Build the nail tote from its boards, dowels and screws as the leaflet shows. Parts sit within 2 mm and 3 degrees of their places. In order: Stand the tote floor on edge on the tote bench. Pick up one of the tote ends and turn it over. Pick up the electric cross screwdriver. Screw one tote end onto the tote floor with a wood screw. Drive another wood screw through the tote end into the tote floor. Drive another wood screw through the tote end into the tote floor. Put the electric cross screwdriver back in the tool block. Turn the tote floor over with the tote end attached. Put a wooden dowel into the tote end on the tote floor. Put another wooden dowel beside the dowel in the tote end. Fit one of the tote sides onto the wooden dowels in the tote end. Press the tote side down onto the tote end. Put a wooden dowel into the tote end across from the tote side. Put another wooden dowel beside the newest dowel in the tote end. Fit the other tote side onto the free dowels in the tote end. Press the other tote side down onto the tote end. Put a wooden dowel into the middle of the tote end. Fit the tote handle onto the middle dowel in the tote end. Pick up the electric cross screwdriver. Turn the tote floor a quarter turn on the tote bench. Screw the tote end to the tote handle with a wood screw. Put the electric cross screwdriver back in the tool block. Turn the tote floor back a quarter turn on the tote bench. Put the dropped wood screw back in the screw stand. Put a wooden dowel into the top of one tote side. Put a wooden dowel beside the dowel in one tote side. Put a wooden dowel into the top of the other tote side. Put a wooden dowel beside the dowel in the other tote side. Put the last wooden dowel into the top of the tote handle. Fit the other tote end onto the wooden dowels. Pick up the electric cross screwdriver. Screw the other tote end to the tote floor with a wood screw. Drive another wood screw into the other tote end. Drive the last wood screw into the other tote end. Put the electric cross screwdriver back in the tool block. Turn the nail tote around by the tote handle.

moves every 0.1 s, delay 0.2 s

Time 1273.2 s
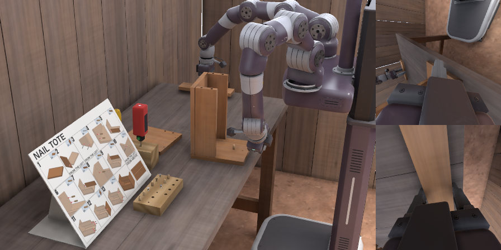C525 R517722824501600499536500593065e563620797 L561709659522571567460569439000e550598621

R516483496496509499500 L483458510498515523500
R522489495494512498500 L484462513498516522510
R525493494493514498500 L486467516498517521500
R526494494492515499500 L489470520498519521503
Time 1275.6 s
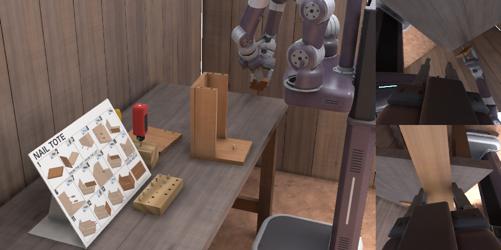C525 R579712812474583450596518480065e604598820 L566672732536581547470462588044e573565684

R527497494492516498500 L515509553512524508500
R527497494492516499500 L515510556513523508500
R526498495492516499500 L514511558514522508500
R526498494492515498500 L515511558514521508500
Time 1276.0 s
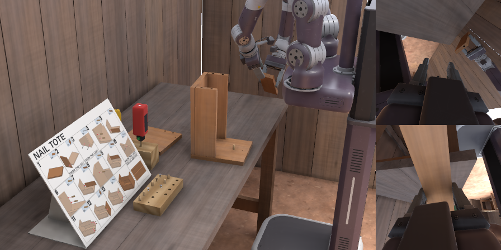C525 R590711810464578448589512456065e616599823 L571676754543578545506448585048e570573698

R524497494493514498500 L517510558515519508500
R523497495494514498500 L520509556516518508500
R520497496494512499500 L524507548516517507500
R516498496495509499500 L527504538514515506500
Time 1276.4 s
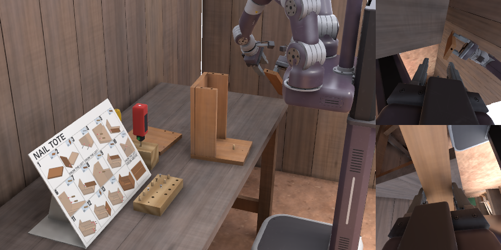C525 R600710808454573450577505436065e628600824 L578681778548575546536435567048e570584713

R512498497497507499500 L524501524510511504500
R509498497498505499500 L517499511506507502500
R505498498498503500500 L509499503
hold
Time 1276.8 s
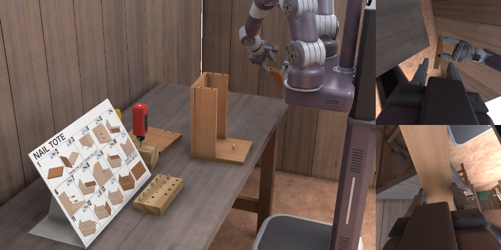C525 R606710808449571451569500428065e635600824 L587682790551571548550430550048e574589719

L501499499501500500500
L500499499
hold
hold
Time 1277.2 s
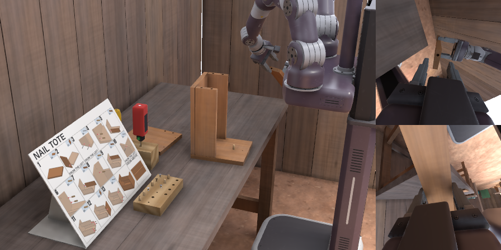C525 R606710808449570451568499427065e636601824 L587682790552571548551429549048e574589719

hold
R500499498
R499499498 L499499498
hold
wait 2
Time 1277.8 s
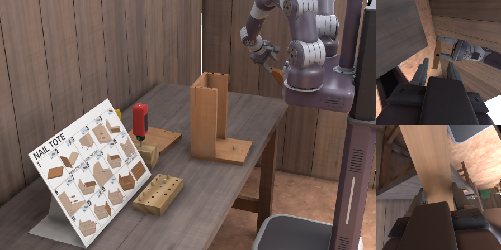C525 R606710807449571451568499427065e635601824 L587682790552571549551429549048e574589719

L505506502
L509513505
L514520509499500500500
L517524512
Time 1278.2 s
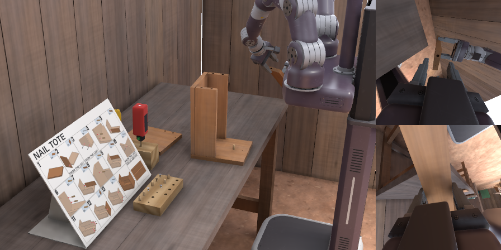C525 R606710807449571451568499427065e635601824 L589685791552571548551429549048e575591721

L519526515
L519525516
L518523515
L516520512
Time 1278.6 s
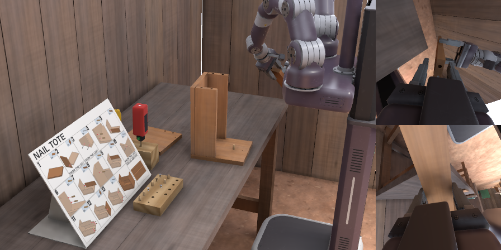C525 R606710807449571451568499427065e635601824 L596696797552571547551430550048e578601728

L511513508
L505506504
L502502501
hold
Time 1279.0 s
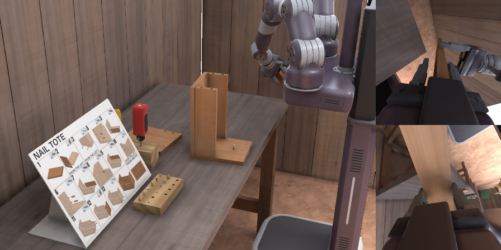C525 R606710807449571451568499427065e635601824 L601702802552571548551430550048e580607731

hold
hold
L500499499500500500460
L500499499500500500460
L500499499500500500469
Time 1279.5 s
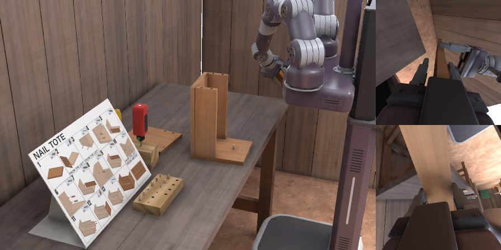C525 R606710807449570451568499427065e635601824 L601703802552571548551430549046e580607731

hold
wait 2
R500499499501500500520
hold
hold
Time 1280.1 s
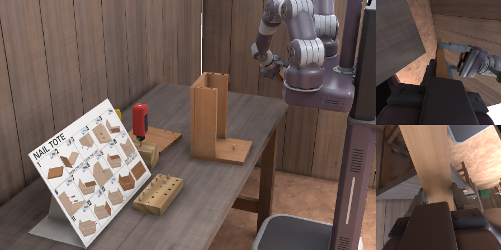C525 R606710807449570451568499427065e635601824 L601702802552571548551430549020e580607731

hold
R501498499500500500504
R502496500
R505493503500500500505
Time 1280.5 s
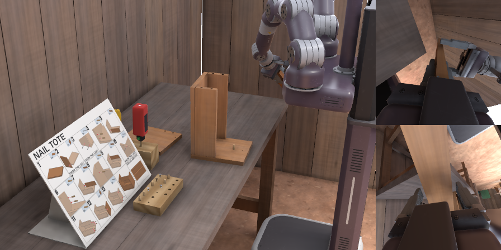C525 R606710807449571451568500427089e635600824 L601703802551571547551430550020e580607731

R509488507
R510486508
R509487506
R506491504
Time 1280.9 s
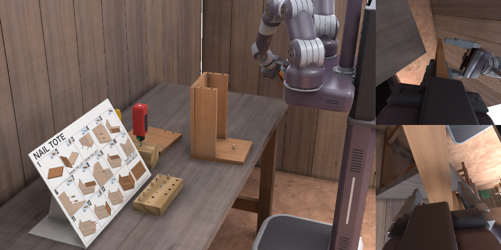C525 R608707810449571451568500427094e638597823 L601703802552571547551430550020e580607731

hold
hold
hold
hold
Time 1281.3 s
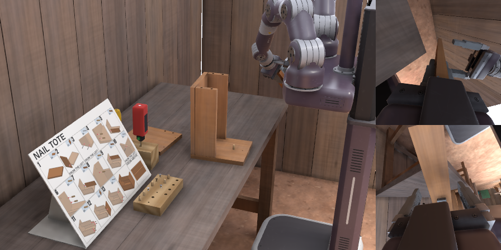C525 R610704812449571451568499427094e638596822 L601703802551571547551430550020e580607731

R498498496501497500500 L496496493500500501500
R496497492502494500494 L490493486499499501500
R493495486504491501500 L481489474497497502500
R490494481506488501491 L474485463495496503500
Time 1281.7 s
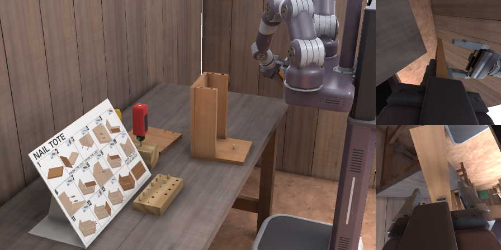C525 R610704810451571450571500430092e637595822 L599701799550572547552431551020e580605730

R487492477508484502500 L469483455494496503500
R485491475509482502494 L467483452494496504500
R484490473509481502500 L465486447492495505500
R482490472509481502494 L467485447490495506500
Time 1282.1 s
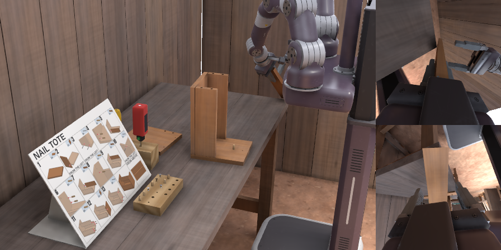C525 R605701802460576448585509447077e629589818 L587695783545576546550435557020e575593719

R482490472510480502500 L469485448491495505500
R482489471510480502494 L470484447492495505500
R482489471509480502500 L472485446492494505500
R482489471509480502494 L473486445492494505500
